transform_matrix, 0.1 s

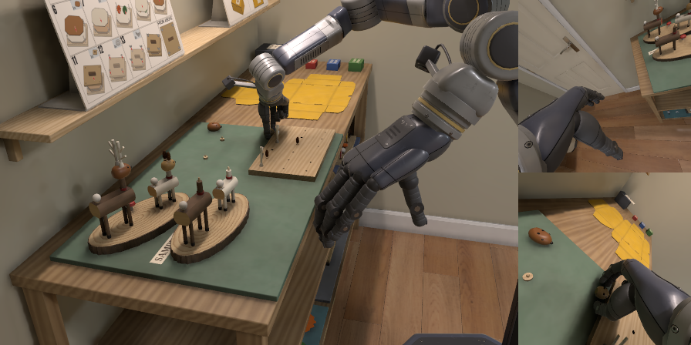R 524 -412 28, 0 -4 -100, -9 -100 4, 37, tips 15 21 124, 24 73 125, 6 73 125, -10 40 66, -21 39 60. L 374 380 234, 0 0 -100, -99 -17 0, 96, tips 15 12 123, 21 -106 124, 4 -106 125, -13 -107 122, -28 -104 102. Base. Camera 475 897 565, 5 -89 -45, -100 -4 -3
right matrix: 0.996 -0.088 -0.001 0.524 -0.088 -0.995 -0.040 -0.412 0.003 0.040 -0.999 0.028; gripper: 0.037; thumb: 0.015 0.021 0.124; index: 0.024 0.073 0.125; middle: 0.006 0.073 0.125; ring: -0.010 0.040 0.066; little: -0.021 0.039 0.060
left matrix: 0.168 -0.986 -0.002 0.374 -0.986 -0.168 -0.003 0.380 0.003 0.002 -1.000 0.234; gripper: 0.096; thumb: 0.015 0.012 0.123; index: 0.021 -0.106 0.124; middle: 0.004 -0.106 0.125; ring: -0.013 -0.107 0.122; little: -0.028 -0.104 0.102
base: 0.000 0.000 0.000

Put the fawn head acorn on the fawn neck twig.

right matrix: 0.996 -0.088 0.000 0.524 -0.088 -0.995 -0.040 -0.413 0.003 0.040 -0.999 0.028; gripper: 0.029; thumb: 0.015 0.025 0.124; index: 0.024 0.069 0.125; middle: 0.006 0.068 0.125
